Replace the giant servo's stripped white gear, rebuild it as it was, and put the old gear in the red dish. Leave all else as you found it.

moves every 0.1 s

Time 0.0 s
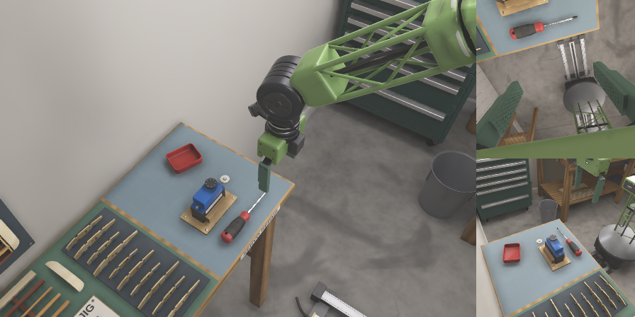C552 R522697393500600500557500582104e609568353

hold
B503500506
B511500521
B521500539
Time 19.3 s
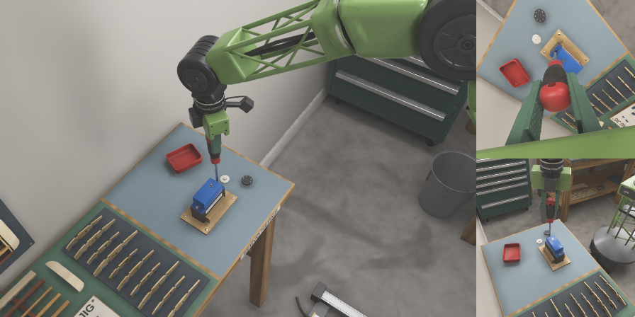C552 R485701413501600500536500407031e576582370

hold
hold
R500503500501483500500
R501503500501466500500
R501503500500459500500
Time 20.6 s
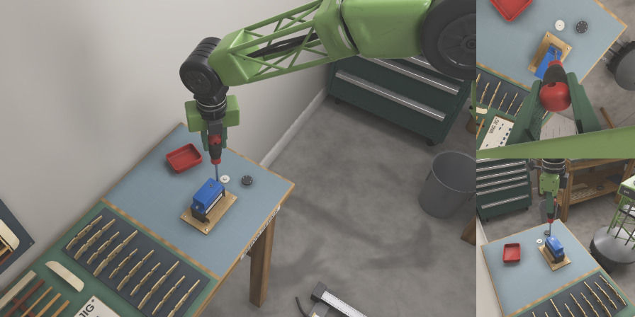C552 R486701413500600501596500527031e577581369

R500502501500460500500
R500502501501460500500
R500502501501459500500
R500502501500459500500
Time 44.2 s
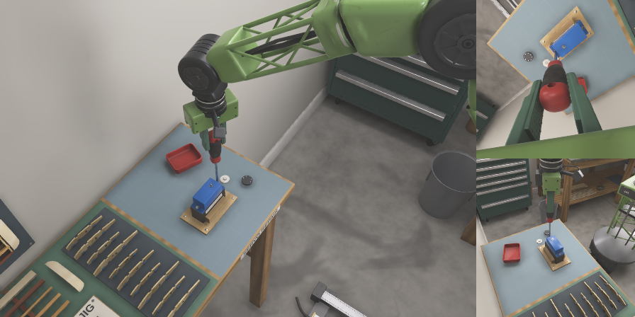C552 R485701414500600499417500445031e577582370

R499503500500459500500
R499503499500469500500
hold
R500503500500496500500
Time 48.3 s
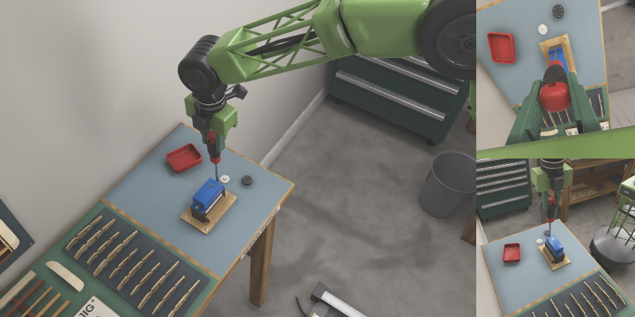C552 R485701413500600500577500437031e577581370

R500503500500497500500
R500503500500476500500
R501503500500464500500
R501503500500459500500
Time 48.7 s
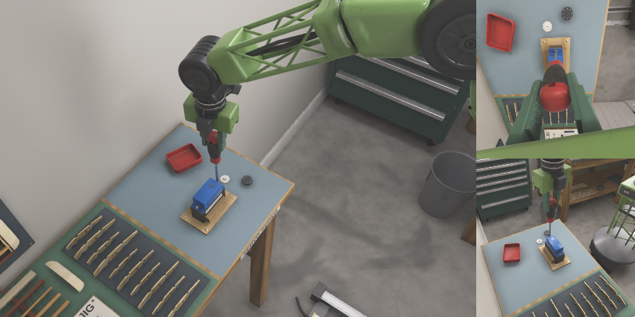C552 R486701413500600500595500468031e577581369

R501503500500458500500
R500503500501459499500
R500503500501459499500
R500503501500458499500
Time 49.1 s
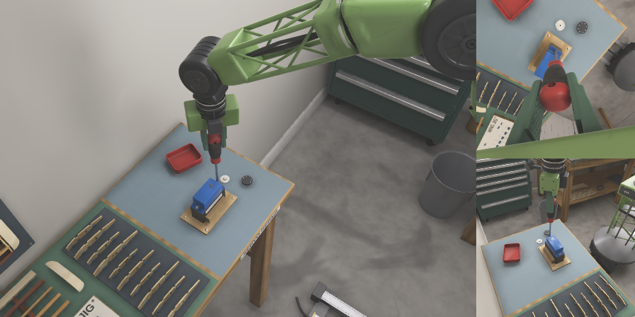C552 R486701413500600501596500529031e577581369

R501503501500458500500
R501503501500458500500
R501503501501458500500
R500503501501459499500
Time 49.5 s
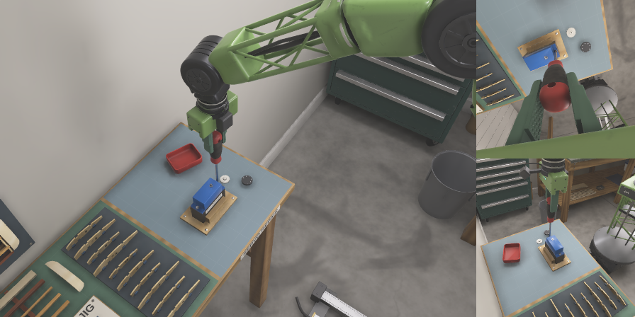C552 R486701413499600500562500579031e578581369

R500503501501459500500
R500503501501458500500
R500503502500458500500
R499503501501458499500
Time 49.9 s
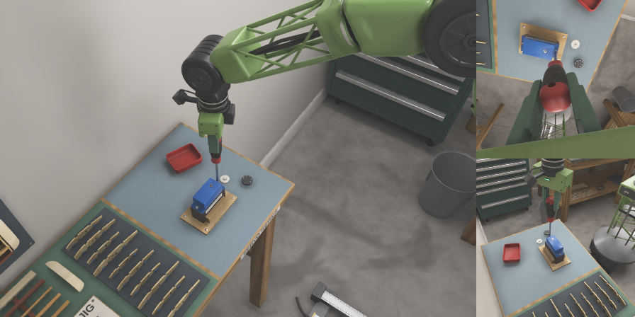C552 R486701413499600500505500600031e578581370

R499503501501459500500
R499503501501459500500
R499503502500458500500
R499503501501458500500
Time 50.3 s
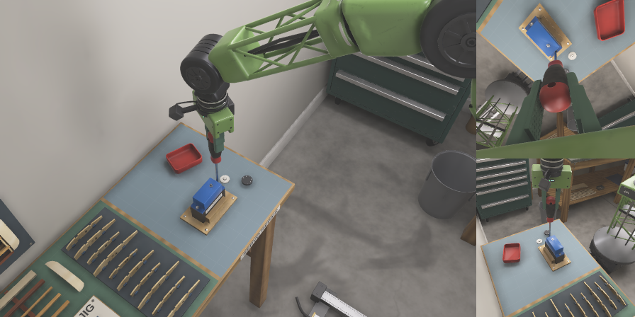C552 R486701414500600499447500585031e577581370

R499503501501458500500
R499503501501458500500
R499503501500459500500
R499503500500459501500
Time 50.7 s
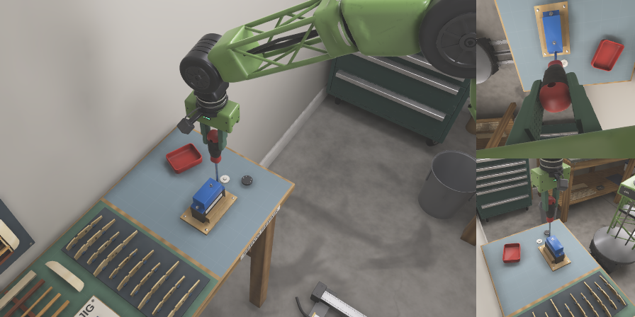C552 R486701414500600499408500539031e577581370

R499503500501458500500
R499503500501458500500
R499503500500458500500
R499503500500458500500
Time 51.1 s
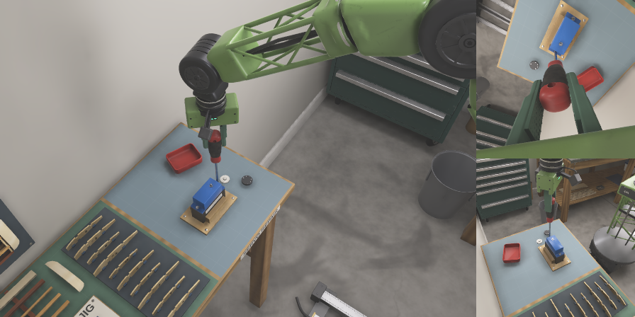C552 R486701414500600499402500478031e577581370

R499503500500459500500
R499503500500459500500
R499503500500458500500
R499503499500463500500
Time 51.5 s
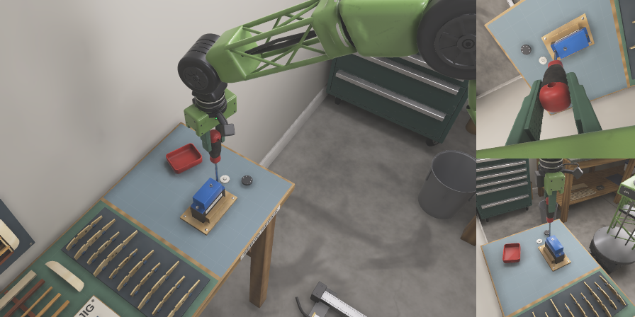C552 R485700414501600500432500427031e577582370

R500503500500479500500
R500503500
R500503500500498500500
hold
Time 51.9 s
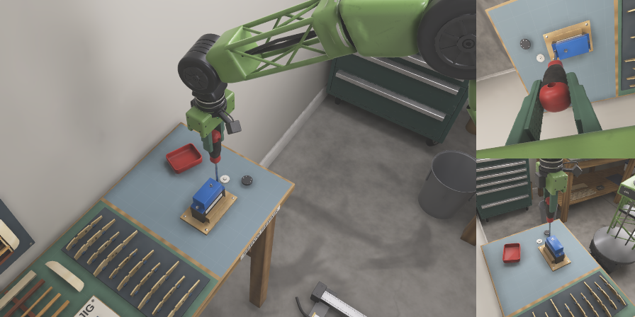C552 R485700414500600500441500419031e577582370

hold
R500500500
R500499500500502500500
R500498500500516500500
R500498500500532500500
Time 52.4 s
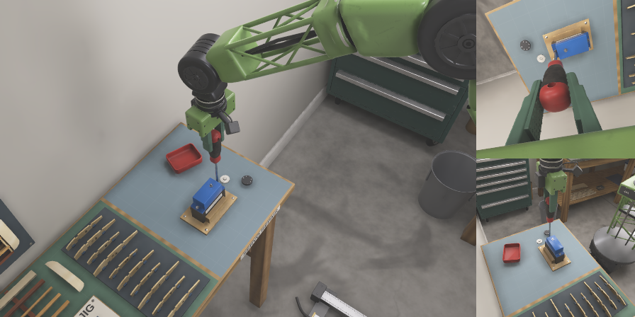C552 R485700414500600500433500426031e577582370

R500499500500539500500
R500500500500540500500
R501500500500540500500
R501500500500541500500
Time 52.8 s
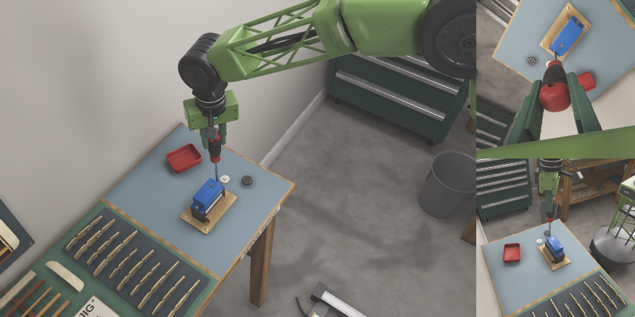C552 R486700414500600499403500477031e577581370

R501500500500541500500
R501500500500540500500
R501500500500540500500
R500500500500540500500
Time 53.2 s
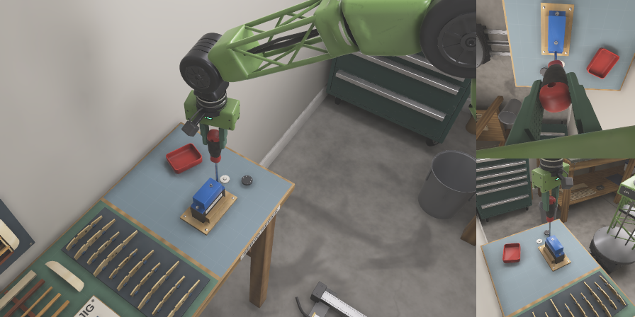C552 R486700414500600499407500537031e577581370

R500500500500540500500
R500500500500540500500
R501500499501541500500
R500500499501541500500
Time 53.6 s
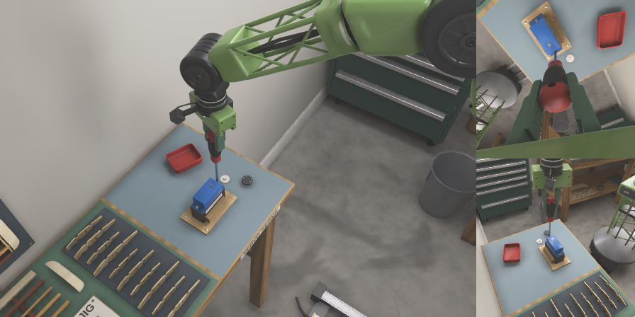C552 R486700413500600500446500584031e578581370

R500500500500540500500
R500500500500540501500
R500500500500540500500
R500499499501540500500
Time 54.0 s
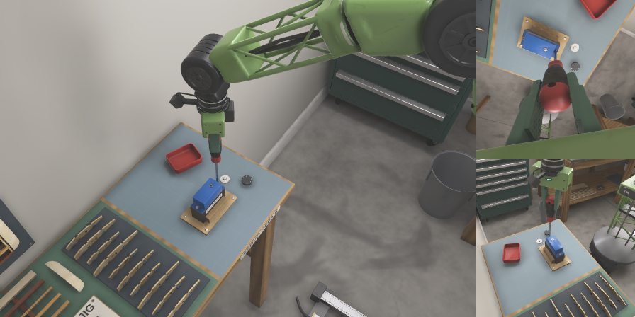C552 R486700413500600500504500600031e578581370

R499500500500541500500
R500500500500541500500
R500500500500540500500
R500500499501540500500
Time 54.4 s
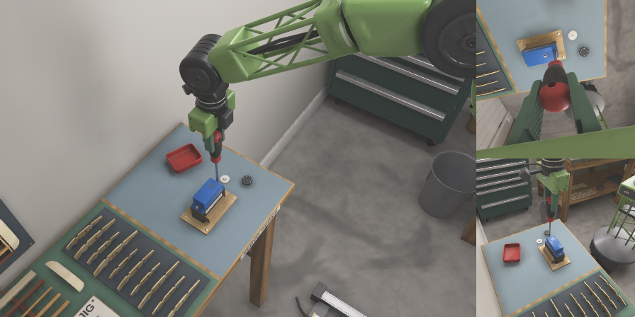C552 R486700413500600500561500580031e577581370

R500500499501540500500
R499500500500540500500
R499500500500540500500
R500500500500541500500
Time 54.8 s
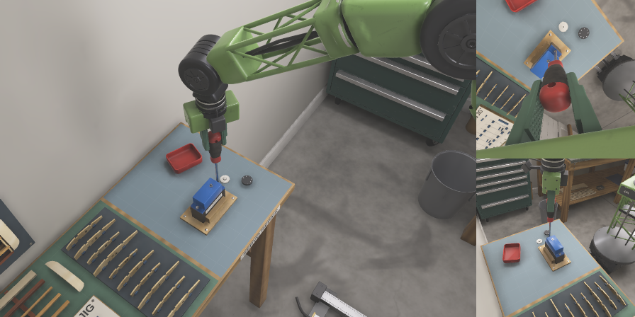C552 R486700413501600501595499531031e577581369

R500500500500541501500
R500500500500540500500
R499500500500540500500
R499500500500540500500
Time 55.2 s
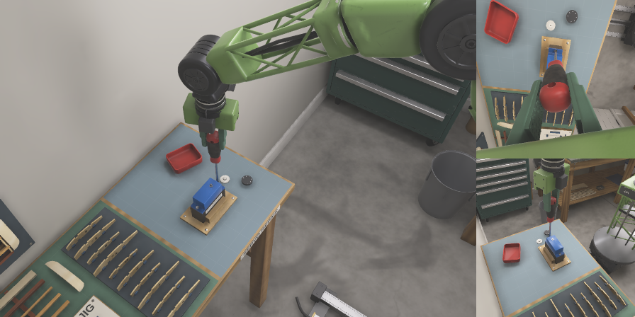C552 R485700413500600500595500470031e577581369

R500499501500539500500
R500502500500527500500
R500504500
R500503500500488500500
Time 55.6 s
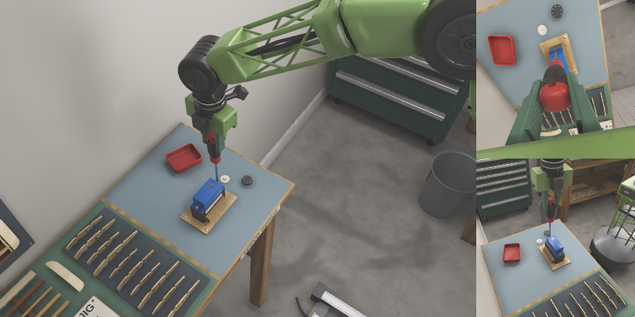C552 R485700413500600500577500436031e577581370

R500503500500470499500
R501503500500461500500
R501503500500459500500
R501503500500458500500
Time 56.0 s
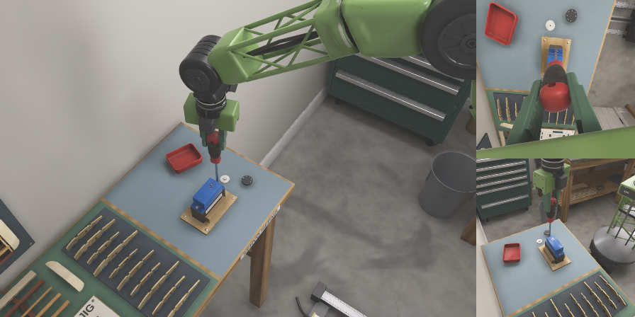C552 R486700413500600500597500474031e577581370

R500503500501458499500
R501503500501459499500
R501503501500459499500
R501503501500458500500
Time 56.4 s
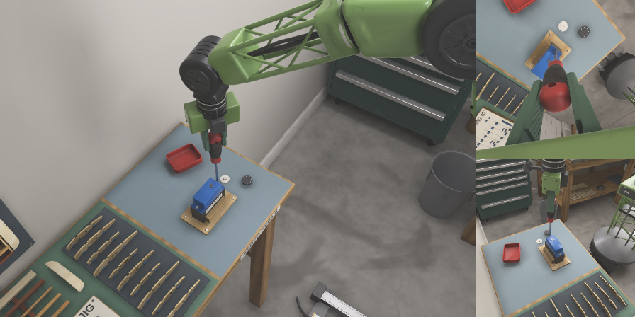C552 R486700413500600500591500541031e577581369

R500503501500458499500
R500503501501458499500
R500503501501459499500
R501503501501459500500
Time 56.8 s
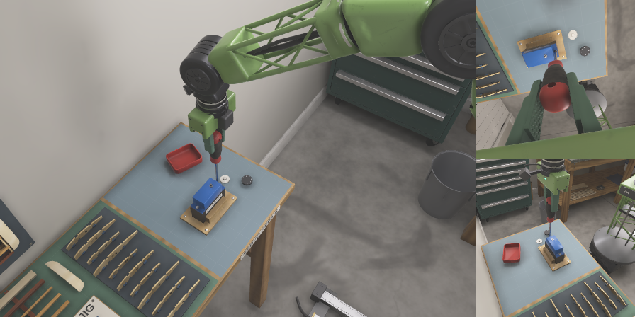C552 R486700413500600500550500586031e577581370

R500503501501458500500
R500503501501458500500
R499503501501459499500
R499503501501459499500
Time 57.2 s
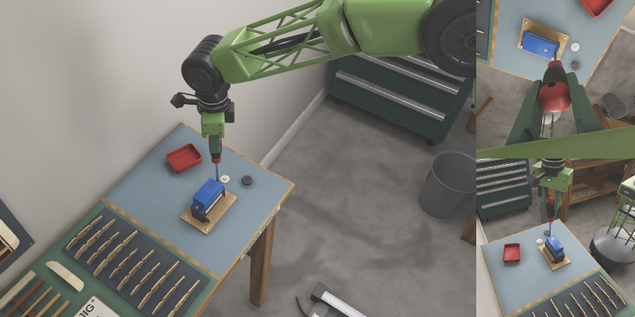C552 R486700413499600500492500600031e578581370

R499503502500458500500
R500503502500458500500
R499503501501458500500
R499503500501458500500
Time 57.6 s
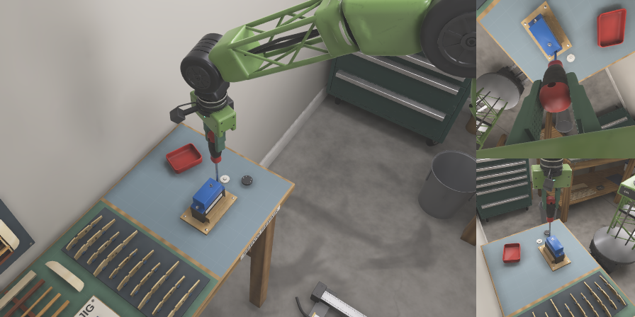C552 R486700414500600499436500576031e577581370

R499503501501459500500
R499503501500459500500
R499503500500458500500
R499503500501458500500
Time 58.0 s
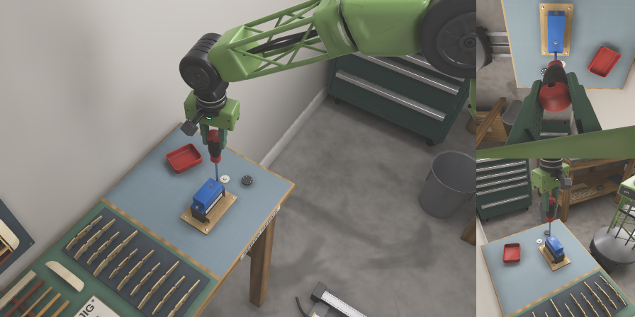C552 R486700414500600499406500533031e577581370

R499503500501459500500
R499503500500459500500
R499503500500458500500
R499503500500458500500
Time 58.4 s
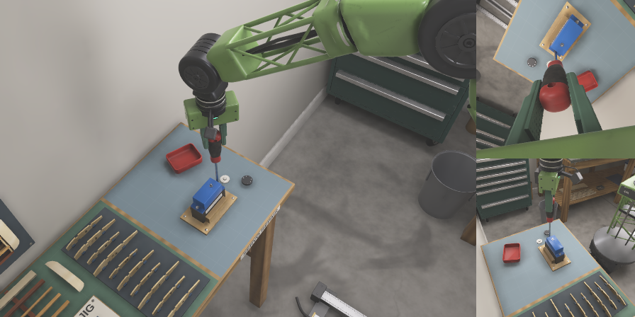C552 R486700414500600499406500465031e577582370

R499503500500458500500
R499503500500459500500
R499503499500469500500
R500503500500485500500
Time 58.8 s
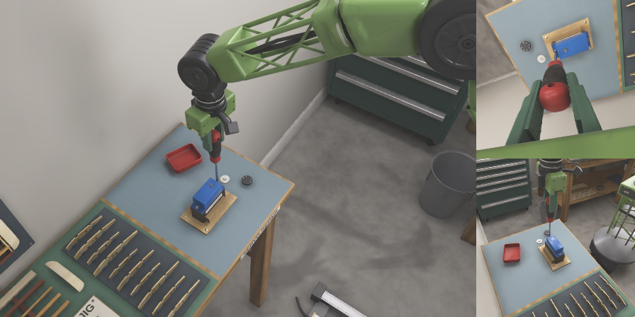C552 R485700414501600500438500421031e577582370

R500503500
hold
hold
R500501500
